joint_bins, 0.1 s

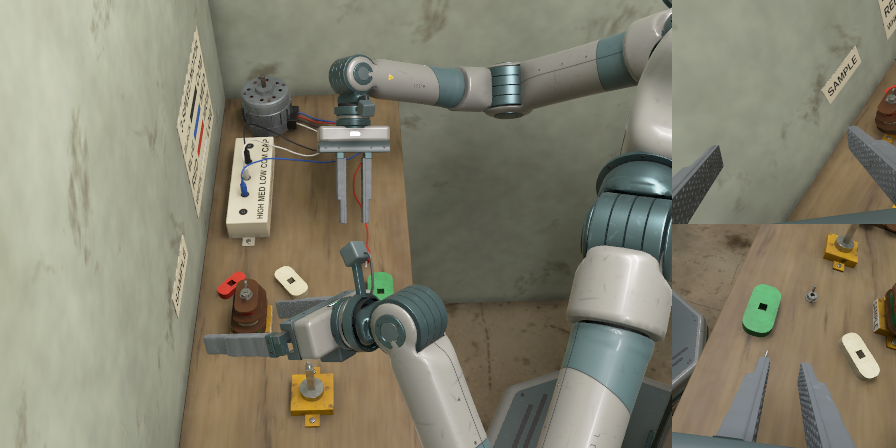R joints 48 13 -43 89 -98 94 -67, 565 59 82, -28 62 -74, 84 52 12, 30. L joints -12 59 45 142 -120 80 0, 496 498 315, 87 1 -49, -22 -89 -40, 128. Torso joints 683. Base. Camera 31 1073 1257, 34 -60 -72, -89 -45 -5

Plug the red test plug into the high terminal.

122 129 131 128 132 125 130 60 128 128 128 128 128 128 128 255 128 128 128 128
